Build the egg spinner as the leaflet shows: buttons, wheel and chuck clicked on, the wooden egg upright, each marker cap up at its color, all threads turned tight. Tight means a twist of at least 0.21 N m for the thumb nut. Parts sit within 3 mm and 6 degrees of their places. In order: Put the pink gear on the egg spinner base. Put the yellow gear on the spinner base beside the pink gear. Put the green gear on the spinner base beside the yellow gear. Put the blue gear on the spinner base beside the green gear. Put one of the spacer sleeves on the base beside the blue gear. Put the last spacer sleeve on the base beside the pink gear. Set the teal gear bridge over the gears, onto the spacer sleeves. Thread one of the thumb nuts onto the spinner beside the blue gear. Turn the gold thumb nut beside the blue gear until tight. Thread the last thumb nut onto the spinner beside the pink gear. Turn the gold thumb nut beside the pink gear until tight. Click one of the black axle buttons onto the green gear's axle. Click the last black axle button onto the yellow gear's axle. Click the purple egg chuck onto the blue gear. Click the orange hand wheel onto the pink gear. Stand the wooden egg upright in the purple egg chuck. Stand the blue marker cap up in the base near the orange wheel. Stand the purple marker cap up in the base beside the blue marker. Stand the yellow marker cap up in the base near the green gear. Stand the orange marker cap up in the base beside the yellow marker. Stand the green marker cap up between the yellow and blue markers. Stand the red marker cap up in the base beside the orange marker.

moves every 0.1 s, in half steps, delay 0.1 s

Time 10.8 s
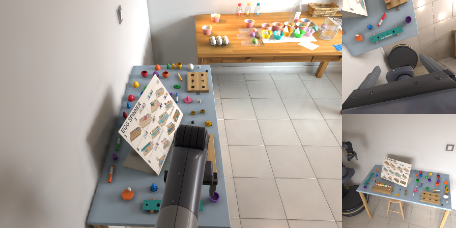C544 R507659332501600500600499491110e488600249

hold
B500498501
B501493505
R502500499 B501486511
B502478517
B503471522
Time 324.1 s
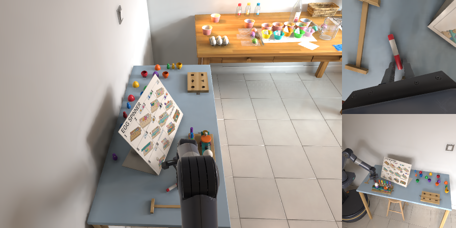C544 R501738383488599493449500586025e509625324

hold
hold
hold
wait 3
R502492499503500496500
R502482499504500494500
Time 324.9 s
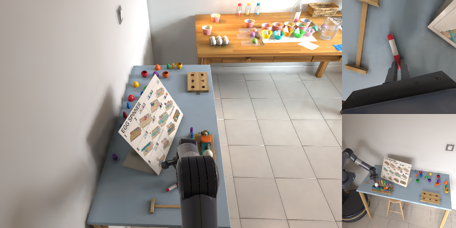C544 R501738384488599493449500586012e509625324

R505472502507500486500
R509466505513500476500
R512460507519502465500
R515456508522502457500
R516454510525502451500
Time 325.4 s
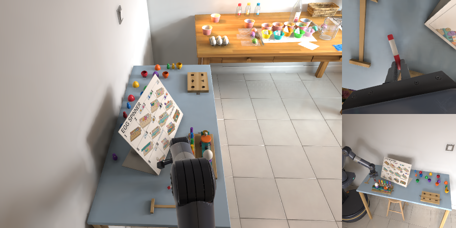C544 R502730385506600502450501586012e505620318

R518452509526502448500
R517450512528502447500
R517450512528502447500
R517450512530502446500
R518450514530502446500
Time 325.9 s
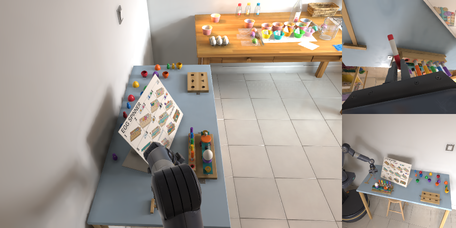C544 R507717388551582525453503588012e496616311

R519456517529500449500
R522464523529500449500
R523476527529502449500
R524486528526502452500
R521494526522500461500
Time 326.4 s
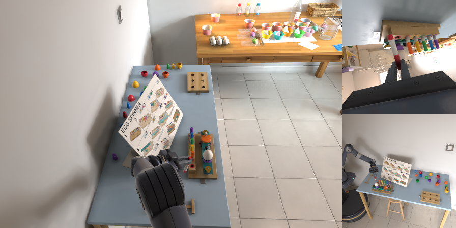C544 R511707394582540541455501589012e487622316

R516502519516500473500
R511506508510500484500
R508506503505500491500
R504504500
hold
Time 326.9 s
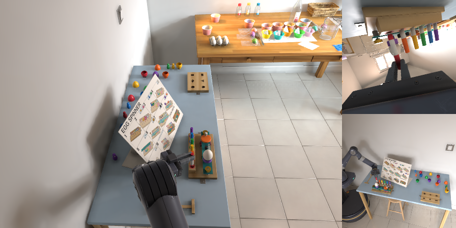C544 R515707399588514545455499589012e483632325

hold
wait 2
R503502496
R504506498
R504508498
R502508499
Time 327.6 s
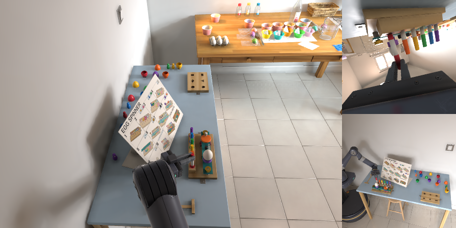C544 R515708399588514545455500589012e483633325

R501508497
R501510497
R501510497
R502508499
R502508499
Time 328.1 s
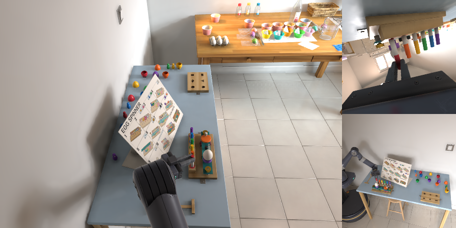C544 R515711398588514545455500589012e483635327

R502510499
R502510499
R501508497
R501508497
R501508497
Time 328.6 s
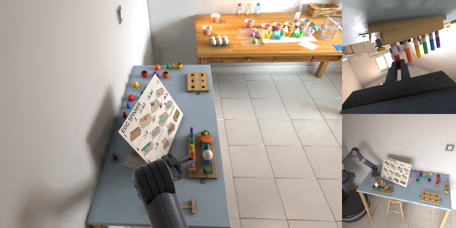C544 R515714399588514545455500589012e482636328

R502506499
R502504499500500500510
hold
hold
hold
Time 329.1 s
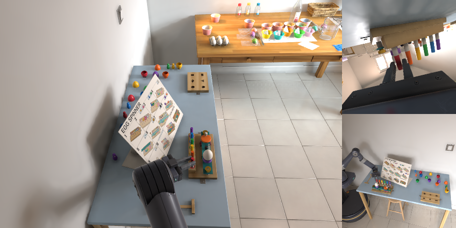C544 R515716399588514545455500589022e482638329

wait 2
R502488499
R502478499499500503500
R501466497499502512500
R501454497499504521500
R501446497496508533500
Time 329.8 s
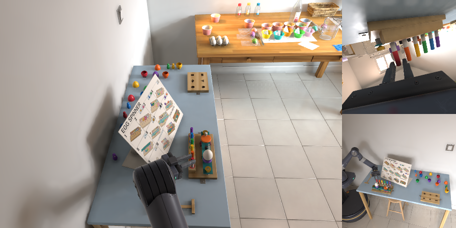C544 R515712399588517544455499589022e483634326

R499442498494512545500
R496440497493514552500
R496442495491516555538
R494442496489520556500
R492442497486524555500
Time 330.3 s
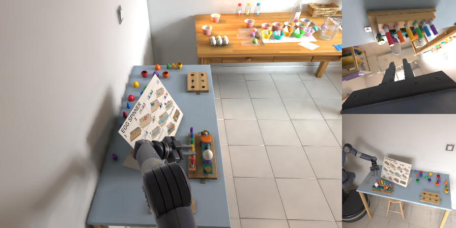C544 R514696398577555533469488594028e493618313

R490446498485526553500
R489450501484526551500
R489460505484524545500
R489470510484522536500
R489484510488516526500
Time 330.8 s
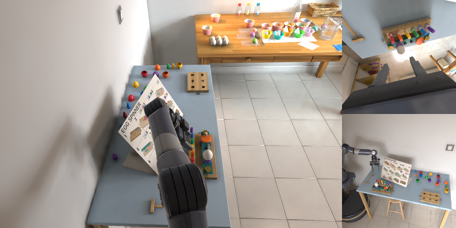C544 R511682399546588508497493600060e501616312

R493494508492510515500
R497498504496506506500
hold
hold
hold
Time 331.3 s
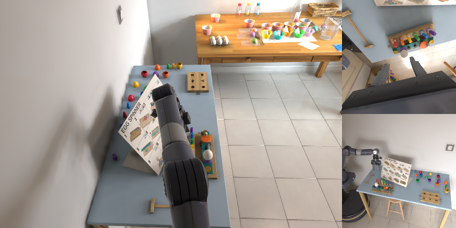C544 R509680401534594498506500600060e502621319

hold
hold
hold
hold
hold
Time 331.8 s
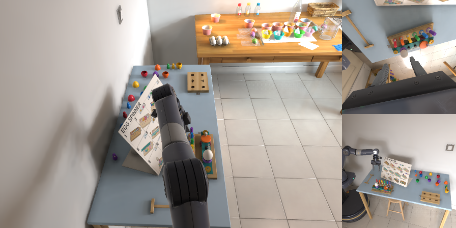C544 R509680401535594498506500600060e502621318

hold
hold
hold
hold
hold
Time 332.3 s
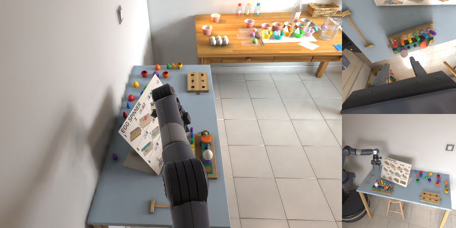C544 R509680401535594498506500600060e502621318

done
